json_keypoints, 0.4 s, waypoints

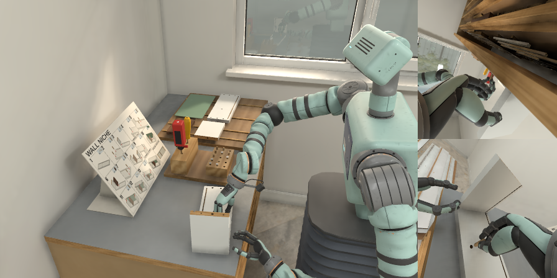R 449 76 60, 3 1 -100, 68 73 2, 0, tips 13 33 104, 20 47 105, 5 44 104. L 387 178 52, 95 10 31, -11 99 0, 40, tips 12 -13 104, 20 -65 105, 6 -65 105. Base. Camera 268 936 912, 22 -82 -52, -97 -25 -2
{"right": {"points": [445.9, 74.6, 180.3, 442.3, 68.2, 60.1, 456.1, 82.9, 60.6], "thumb": [13.2, 32.9, 103.8], "index": [20.2, 47.0, 105.0], "middle": [5.3, 44.4, 104.3]}, "left": {"points": [273.0, 165.7, 15.5, 383.5, 207.5, 52.3, 389.8, 148.0, 52.1], "thumb": [12.5, -12.8, 104.0], "index": [20.3, -65.1, 105.2], "middle": [5.6, -65.3, 105.5]}, "base": [0.0, 0.0, 0.000]}

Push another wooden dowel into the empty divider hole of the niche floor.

{"right": {"points": [446.1, 74.3, 180.3, 442.6, 68.0, 60.1, 456.3, 82.6, 60.6], "thumb": [13.0, 34.7, 103.8], "index": [19.2, 44.8, 104.9], "middle": [5.2, 42.8, 103.1]}, "left": {"thumb": [12.5, -12.1, 103.9], "index": [20.4, -65.2, 105.2], "middle": [5.6, -65.4, 105.6]}, "base": [0.1, 0.0, 0.000]}
